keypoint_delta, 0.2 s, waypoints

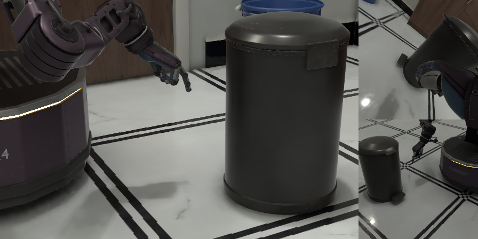R -37 399 1227, -1 100 1, 99 1 17, 0, tips 28 66 79, 24 92 102, 5 34 54, -8 32 50, -18 31 46. Camera 622, -1 35 94, 100 2 0

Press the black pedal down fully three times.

R515521522497500505497501499t500501500i500501500m500500500r500500500l500500500
